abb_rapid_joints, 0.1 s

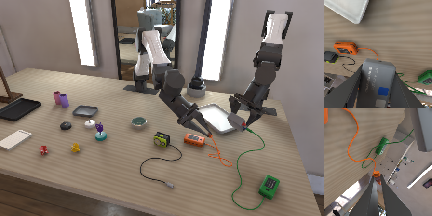R joints 35 40 74 9 61 34, 484 130 114, 31 82 -48, -45 57 69, 10. L joints 6 -7 120 38 72 -12, 368 225 98, 43 -35 -83, 42 89 -16, 52. Camera 1085 175 560, -81 -28 -52, -33 94 1
T_ROB_R: MoveAbsJ [35.4,40.4,73.8,9.2,60.7,33.5], vmax, fine, tool0;
T_ROB_R: g_MoveTo 10.4;
T_ROB_L: MoveAbsJ [6.0,-7.2,119.8,38.3,72.5,-11.8], vmax, fine, tool0;
T_ROB_L: g_MoveTo 51.5;

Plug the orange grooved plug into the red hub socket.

T_ROB_R: MoveAbsJ [34.9,41.3,73.9,2.2,56.4,40.6], vmax, fine, tool0;
T_ROB_R: g_MoveTo 0.4;
T_ROB_L: MoveAbsJ [6.1,-10.2,123.6,32.3,69.3,-15.2], vmax, fine, tool0;
T_ROB_L: g_MoveTo 41.5;
